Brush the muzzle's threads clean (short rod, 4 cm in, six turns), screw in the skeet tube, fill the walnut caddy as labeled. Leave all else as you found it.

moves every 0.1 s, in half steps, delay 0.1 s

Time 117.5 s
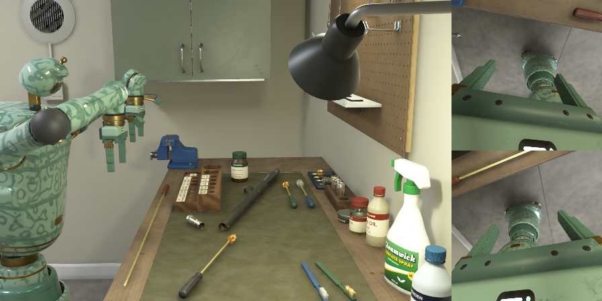C511 R409588618500600500494500400110e385545550 L407583709499600500493500400110e379545775

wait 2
B502499499
B505498498
B508497497
R502500499 L502500499 B510496496
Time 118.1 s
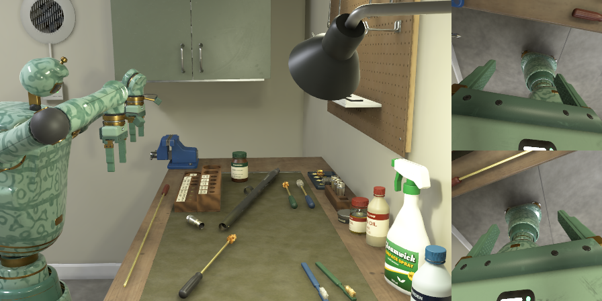C511 R410588617500600500493500400110e386545549 L408583708499600500492500400110e382545773

B512495494
B514494493
B516493493
B518493493
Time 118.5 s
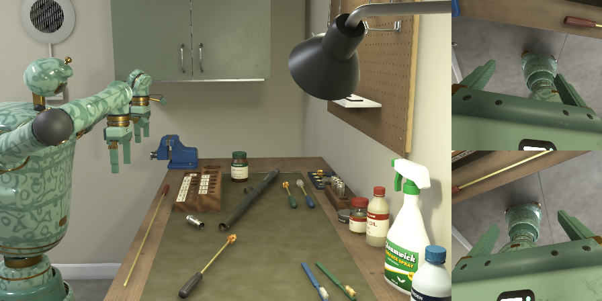C511 R414588612500600500491499400110e390545545 L415583704499600500490500400110e390545769

B520492492
B522491491
B523491490
B523491489
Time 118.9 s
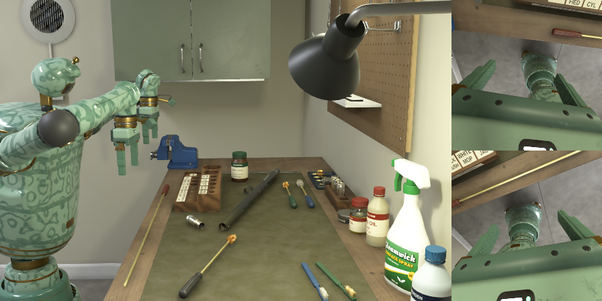C511 R422588605500600500489500401110e396545538 L425583697499600500488500401110e402545762

B524490489
B525489489
B526489489
B526490489
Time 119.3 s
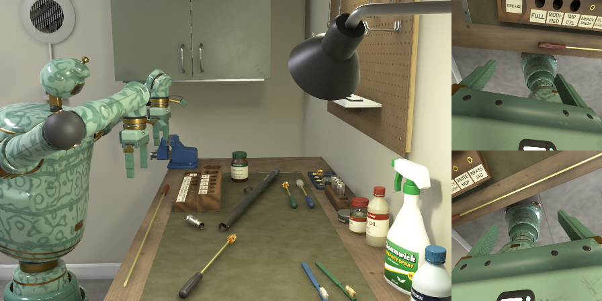C511 R431588596500600500486500401110e402545530 L436583688499600500485500401110e416545754

B526490489
B526489489
B526489489
B525490489
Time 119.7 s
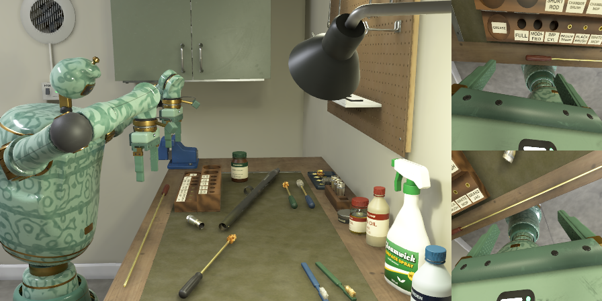C511 R439588587500600500482499402110e409545521 L448583678499600500481500402110e430545745

B524490489
B522491490
B521492491
B520492491
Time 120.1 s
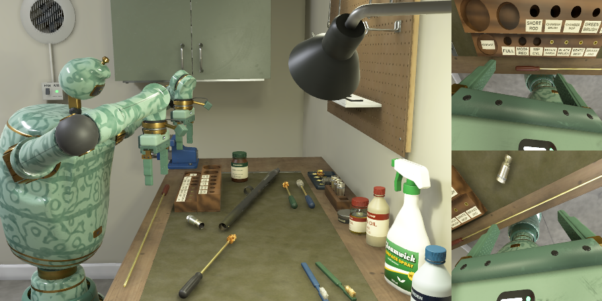C511 R447588578500600500479500402110e414545513 L459583668499600500478500402110e442545736

L498500501 B518492492
B516493493
B514494494
B512495495
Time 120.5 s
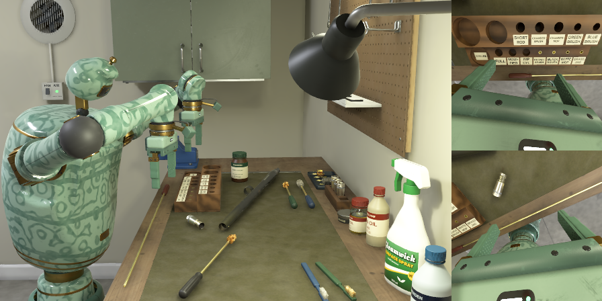C511 R453588570500600500477500403110e418545507 L467583660499600500476500403110e450545730

B510496496
B508498497
B505499498
B503499499
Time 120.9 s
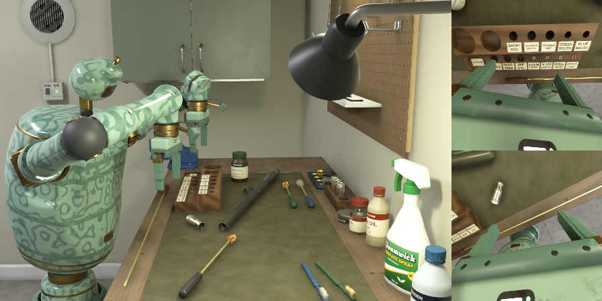C511 R456588567500600500476500403110e420545505 L470583657499600500475500403110e455545727

hold
hold
hold
R499498496500502500460
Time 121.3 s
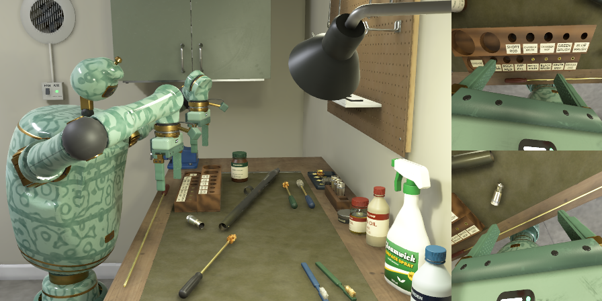C511 R456588567500600500476500403110e420545505 L470583657499600500475500403110e455545727

R502500469504510502460
R505502436508520504460
R506508408513532508464
R509512391516542508500
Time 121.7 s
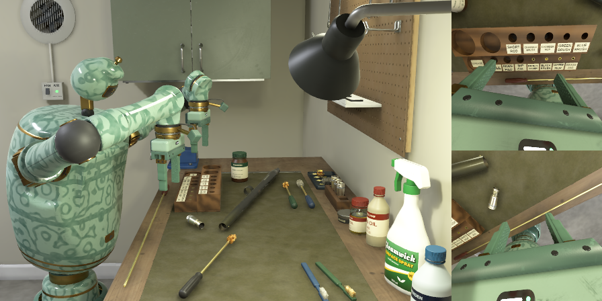C511 R457589555497600506462504408038e413549497 L470583657499600500475499403110e455545727

R510516386518550511500
R509518388520554513500
R509518398520556513500
R510518406521558512500
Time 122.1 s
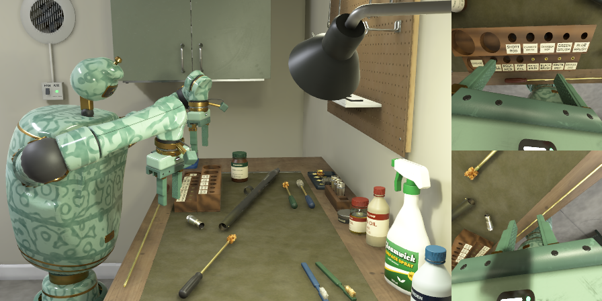C511 R460592534493598520433511427039e400556488 L470583657499600500475499403110e455545727

R509516411522558513500
R510516413522558513500
R513516413524558512500
R514518408523558511500
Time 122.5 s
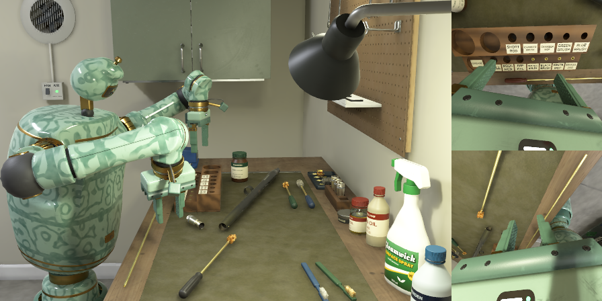C511 R463596514496592539407512465039e393562485 L470583657499600500475499403110e455545727

R515520402523556511500
R515520396523556508500
R519524391520550507500
R519530394516544508500
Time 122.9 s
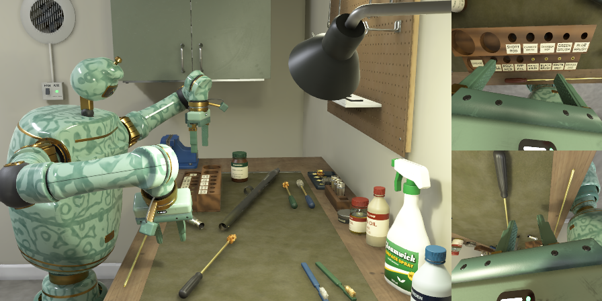C511 R467601489511582556401505512039e394566485 L470583657499600500475500403110e455545727

R517534415512534506500
R513532440508524504500
R507520470504512502500
hold
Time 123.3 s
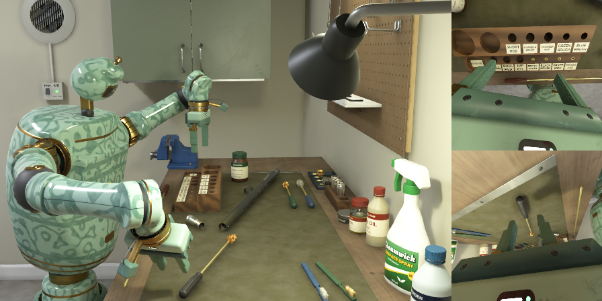C511 R470607476519579559405500531039e403568488 L470583657499600500475500403110e455545727

hold
hold
hold
hold
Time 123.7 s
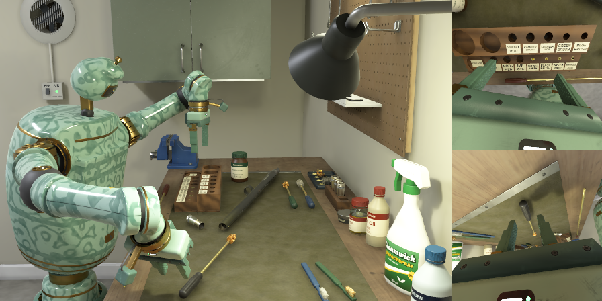C511 R471608475519579559405500531039e403568488 L470583657499600500475500403110e455545727

R508526521
R518552541
R519560546
R515552541
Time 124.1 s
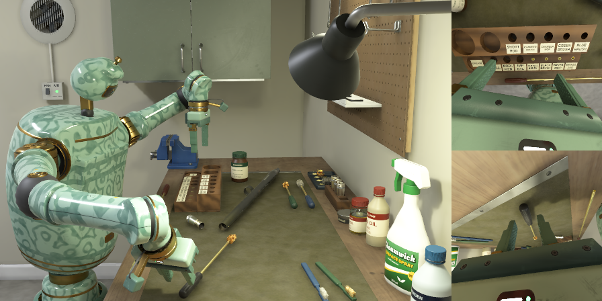C511 R474618483519579559405500531039e400573487 L470583657499600500475500403110e455545727

R510536530
R505524521
R504514512
R500508507
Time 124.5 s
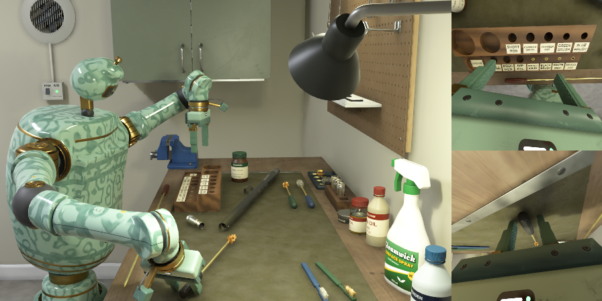C511 R475623487519579559405500531038e399576486 L470583657499600500475500403110e455545727

R501506504
hold
R501506504500500500462
hold
hold
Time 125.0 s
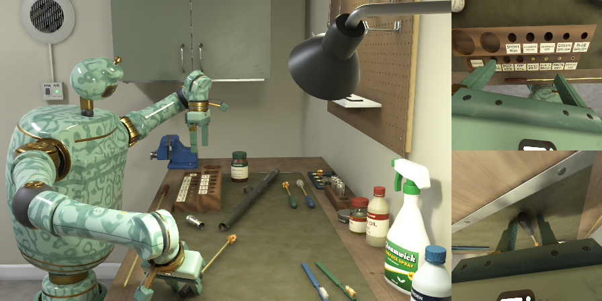C511 R475623487519579559405500531020e399576486 L470583657499600500475500403110e455545726

hold
hold
hold
R503494500 L529500481490490490460
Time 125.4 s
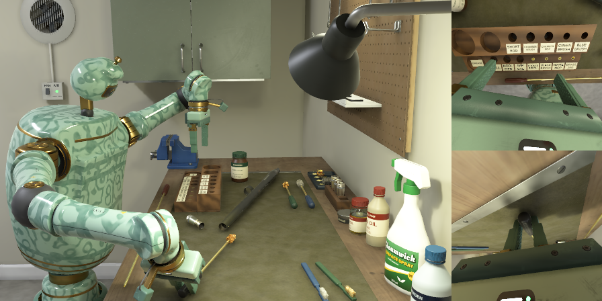C511 R475623488519579559405500531019e399576486 L471583657500600499476499403105e455545727

R501482502 L561498462480480480460
R498458501497500500500 L588494447470472473460
R493438500496500501500 L603488441463468467475
R484412502494500502500 L614480438461468464500
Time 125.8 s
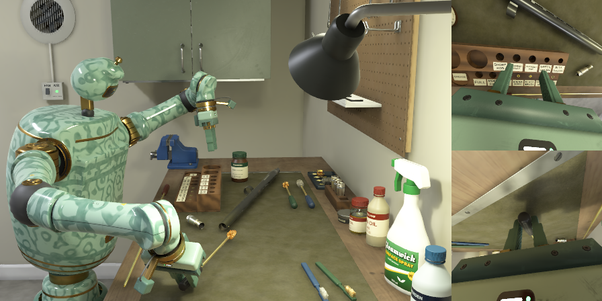C511 R475615488519580557405500531019e397572486 L487582647519597482492484402045e458549725

R476398505491498504500 L616472439460470463500
R469392505489498506500 L616464444459472461500
R467396509489498506500 L613456451457476459500
R471408514491498504500 L612446457455480456500
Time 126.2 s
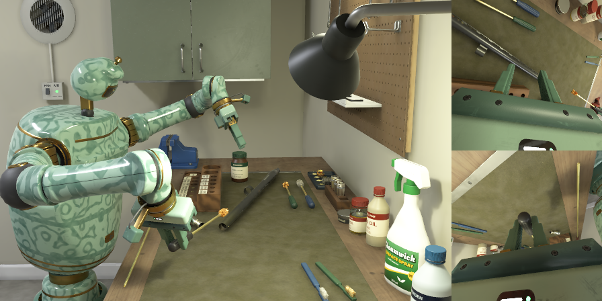C511 R468590489516586549405500530019e393563485 L516574634552576461503452412045e463555721

R479430515492498503500 L609438462457482455500
R488460511 L602430467457486452500
L595422470457490449500
R498498501 L583418474461494447500
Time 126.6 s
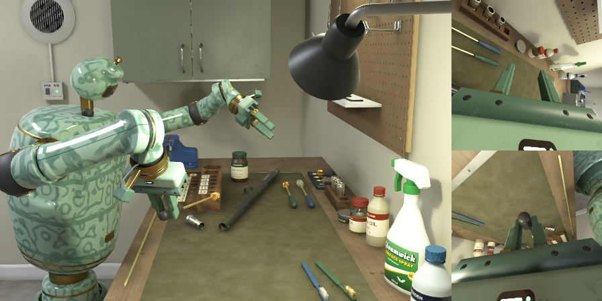C511 R466583490514588546404500529019e392558485 L535561628574545450493431428045e467562718

L569416476464500445500
L549414476468506444500
L534416475472510441500
L515426469479514441500
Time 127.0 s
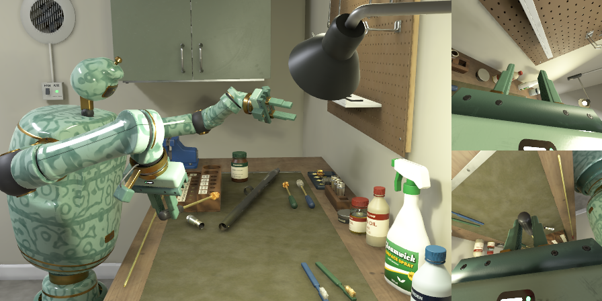C511 R466583491514587546404500529019e392558485 L547542622581495441457427447045e470571713

L497438462489520441500
L474454452497526442500
L458472444503530443500
L446494438511534447500
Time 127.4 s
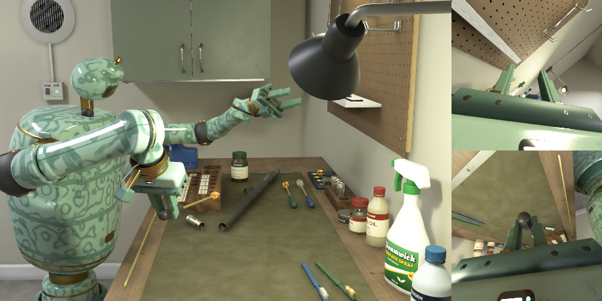C511 R466583491514587546404500529019e392558485 L543534612563467429426447458045e472580708

L437514432520536453500
L429536428528538457500
L426554428533538461500
L426570430538538467500e506470488
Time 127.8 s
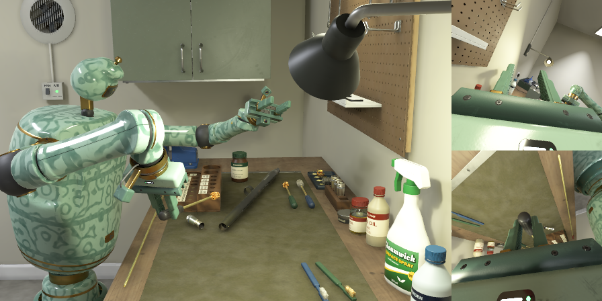C511 R466583490514587546404500529019e392558485 L529541597530468410405481475045e474579705

L428582436543536473500
L431594444548534477500
L435600453550532480500
L444604464552530483500
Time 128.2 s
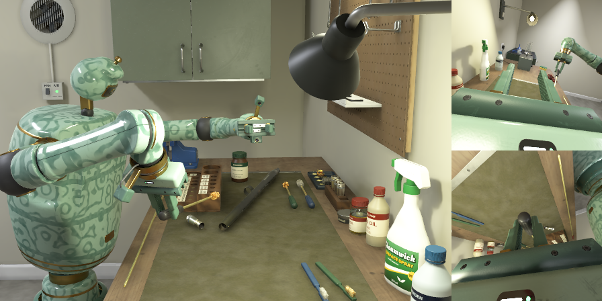C511 R466583490514587546404500529019e392558485 L513564583499502400400505501045e475570701

L448606474554528485500
L452604486556524488500
L456600495559520489500
L464594505560516490500
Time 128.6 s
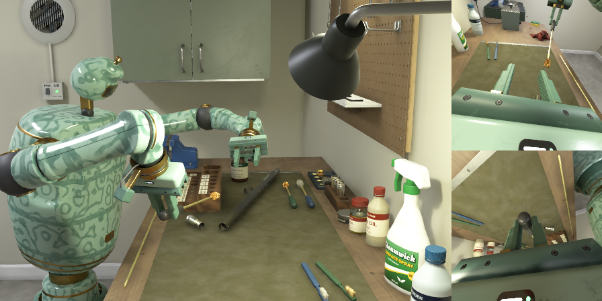C511 R466583490514587546404500529019e392558485 L504584580485538409402509520045e476557694

L468588514561514492500
L474576522561510492500
L480566530560506490500
L485548531553502491500
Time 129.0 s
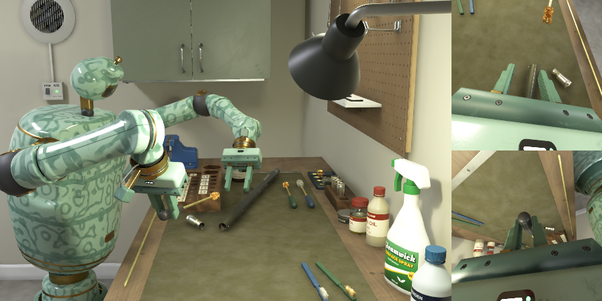C511 R466583490514587546404500529019e392558485 L498602585482574436405503530045e474543682

L489532528542498493500
L492516516524498495500
L496504505509500498500
hold
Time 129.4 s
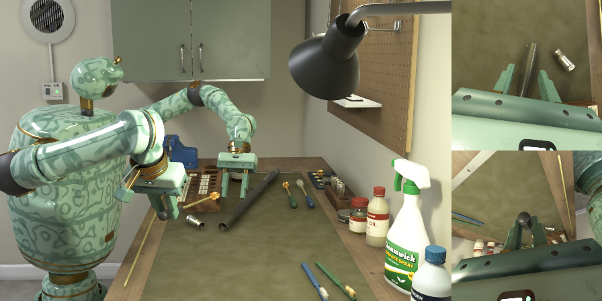C511 R466583490514587546404500529019e392558485 L497606589485587452405500530045e471537676

hold
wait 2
L497498500
R498496501 L496498498
hold
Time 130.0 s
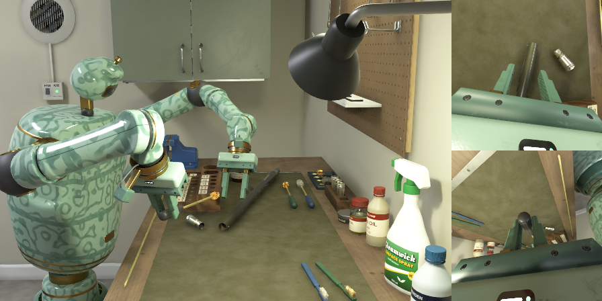C511 R466583490514587546404500529019e392558485 L497606588485587452405500530045e471537676

hold
L498498501
hold
L492516496500502500500
L482544486
L478562477500504500500
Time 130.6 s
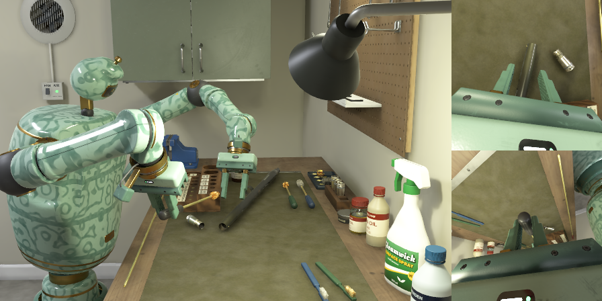C511 R466583491514587546404500529019e392558485 L496609587484587452405500531045e472539674

L481562471
L487550475
L492534483
L494520489
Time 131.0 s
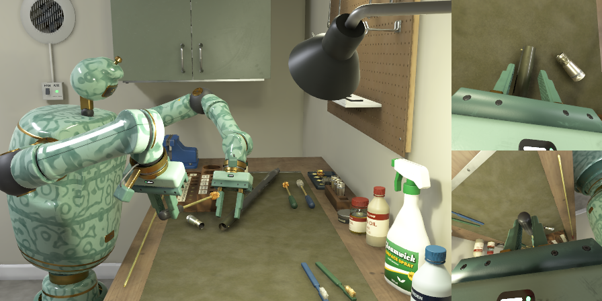C511 R466583490514587546404500529019e392558485 L492621582483587453405499532045e474544669

L496512495
L498506497
hold
hold
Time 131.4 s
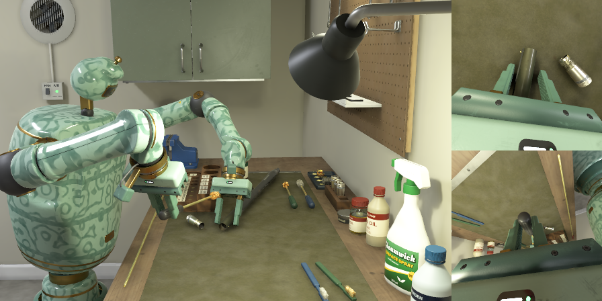C511 R466583490514587546404500529019e392558485 L492623580484587453405500532045e474545668

L498498501499500498460
L498500501500500500460
L498500501500500500466
hold
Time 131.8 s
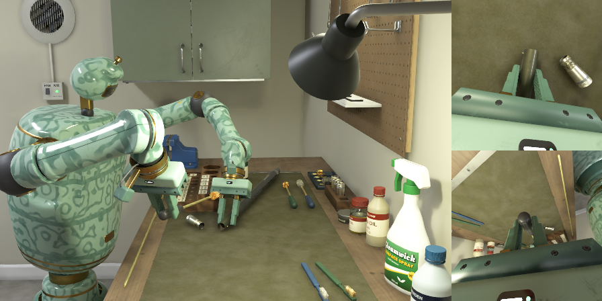C511 R466583490514587546404500529019e392558485 L492623580484586452405500532028e474545668

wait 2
L498490501498500501500
L497478500497500502500
L497456500494500502500
R495498504 L497442502491500502500
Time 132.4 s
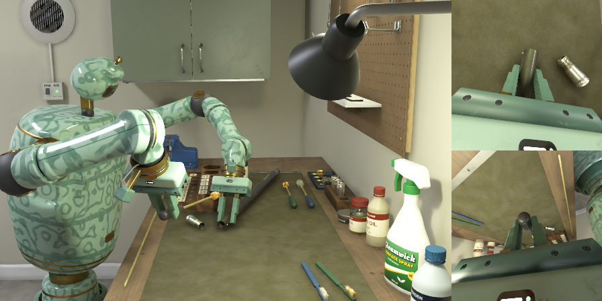C511 R466583491514587546404500529019e392558485 L492618581483585450405500532028e474544670

R494500515 L498430504490500503500
R495502526502502499500 L501426504488500504500
R494502532 L499430506488500504500
R492504533500502500500 L499438506488500504500
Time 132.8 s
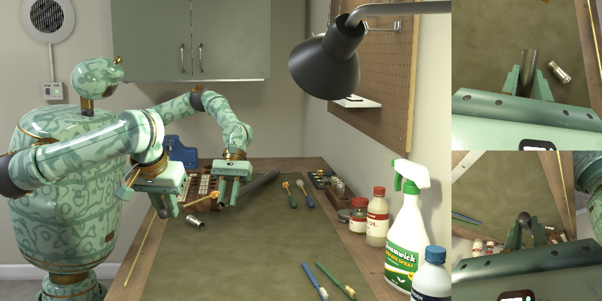C511 R465584495515587546405500530019e389560484 L492606582481581444405500532028e473540676

R492502533502502499500 L499452506
R493502530502502499500 L500468503494500502500
R496500518 L498480501
hold
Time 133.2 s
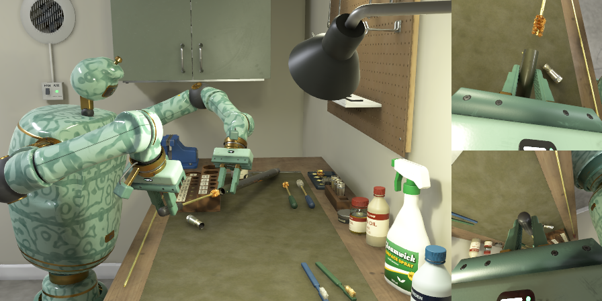C511 R464585501516587546405501532019e387562483 L492599582479578441405500533028e472539679

hold
hold
R504498509
R509498518500500500500
R506498515
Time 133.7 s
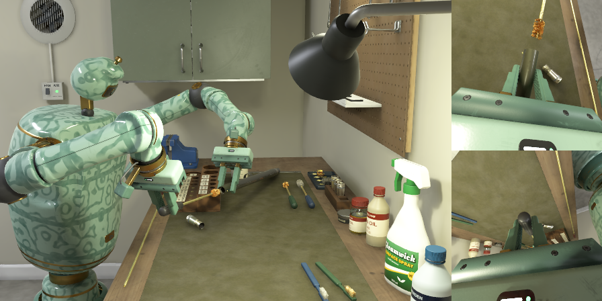C511 R465585502516587546405500532019e388561484 L492599582479578441405500533028e472539679

hold
hold
R501500504500500500500
R504502512
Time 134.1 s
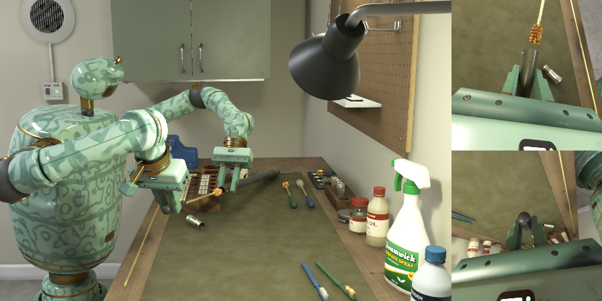C511 R466585504515587546405500532019e389561484 L492599582479578441405500533028e472539679

R505502516
R505500516
hold
R498498504
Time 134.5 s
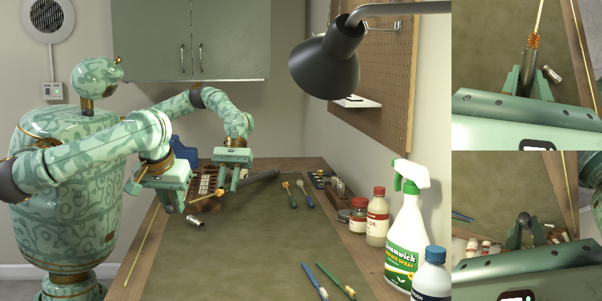C511 R467585506516588546405500532019e390562484 L492599582479578441405500533028e472539679

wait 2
R501500512
R504502519
R507502527
R508502531
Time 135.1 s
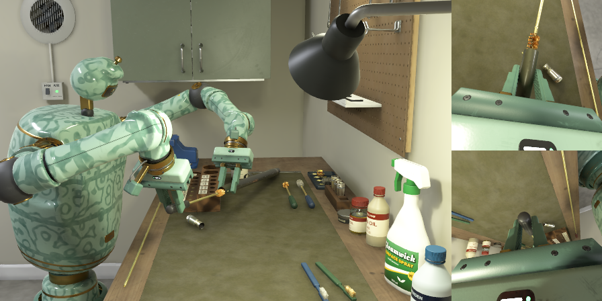C511 R468586509516587546405500532019e390562484 L492600583480578441405500532028e472539679

R507504527
R504502519
R501500512
hold
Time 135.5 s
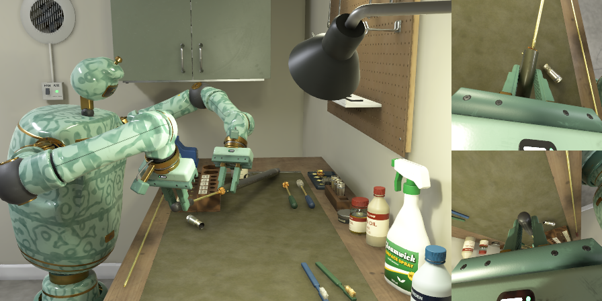C511 R469586513516587546405500532019e392563484 L492599582479578441405500532028e472539679

hold
R500506503502500499500
R500512507503500498500
R502514509506500498500
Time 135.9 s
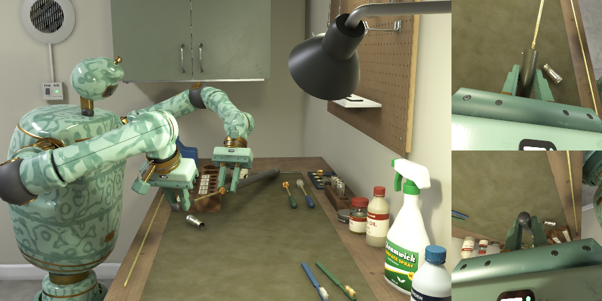C511 R470588514516587547405500532019e391564484 L492599582480578441405500532028e472539679

R502512509
R499506506502500499500
hold
R499500506
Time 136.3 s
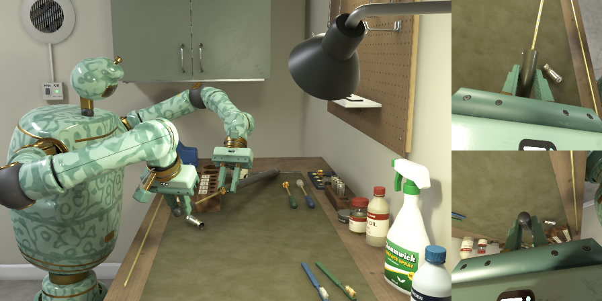C511 R470590514517585550405500532019e391565484 L492599582480578441405500532028e472539679

R499500506500500500500 L497494500
R499500506500500500515
hold
hold
hold
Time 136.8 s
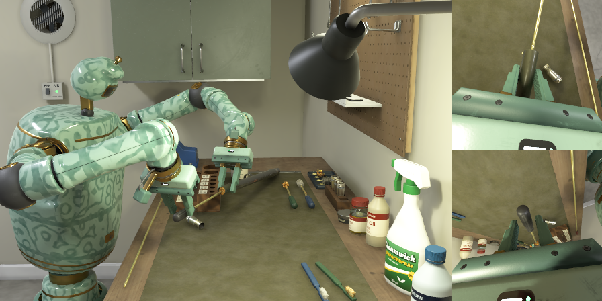C511 R470590515517585550405500531034e391565484 L492600582479578441405500532028e472539679

R497498500502500499500
R497498500514500495500
R497498500527500490500e478514494
R496498498541500485500
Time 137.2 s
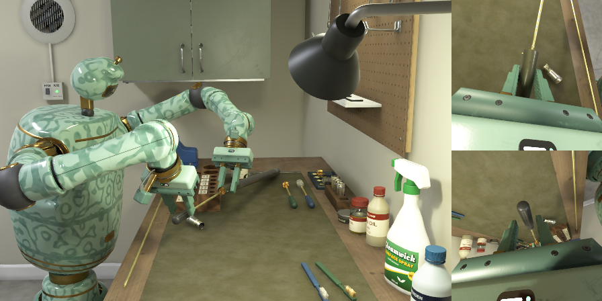C511 R470590515519581556405500531034e389566483 L492599582479578441405500532028e472539679

R497498500549500481500
R497496500552502479500
R497496500552502479500
R497496500553500481500
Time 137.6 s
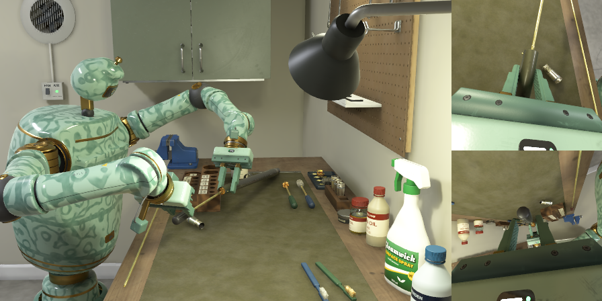C511 R470590515528553580405501532034e383573482 L492599582479578441405500532028e472539679

R497496500553500481500
R497496500544500482500
R497496500535500487500
R497496500521500492500
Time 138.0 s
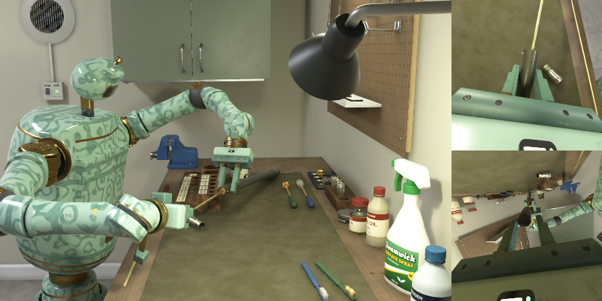C511 R470589515532518593405501533034e381579482 L492599582479578441405500532028e472539679

hold
hold
R497498502489496471500
R497498502478492444500
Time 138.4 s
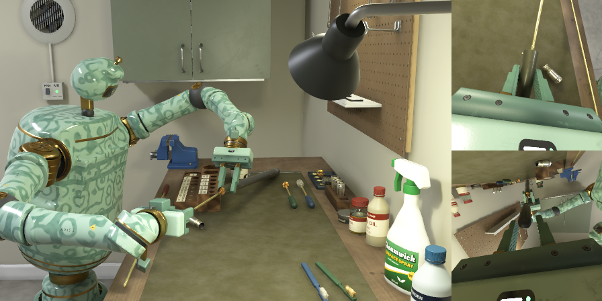C511 R470589515533512594406509532034e381580482 L492599582479578441405500532028e472539679

R498500501474490432500e503500500
R498500501473490430500
R497498500473492430500
R496498501477492435500
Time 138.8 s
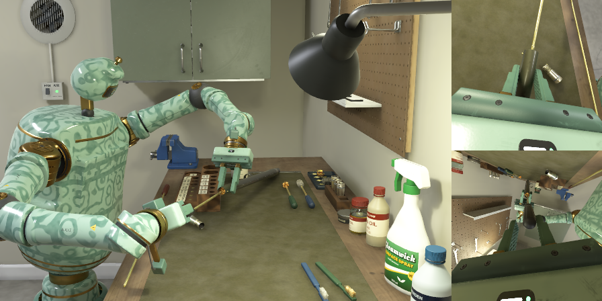C511 R470589515533512594422560519034e381581482 L492600582479578441405500532028e472539679

R496498501485494459500
R498498501495498486500
hold
R498498501500500500466
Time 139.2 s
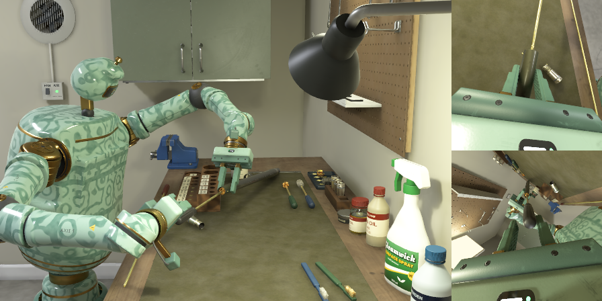C511 R470589515532512594435574514034e381581482 L492599582479578441405500532028e472539679

hold
hold
hold
R498498501503500508500
